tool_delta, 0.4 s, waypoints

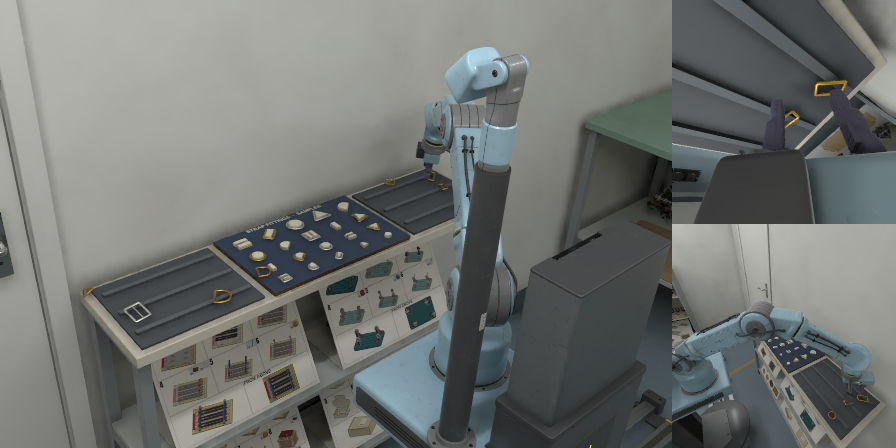R 287 949 1901, -8 97 21, 9 -20 98, 46. Base. Camera 1847, 2 51 86, 100 -3 0

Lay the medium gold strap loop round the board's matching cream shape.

R481536518496502512500
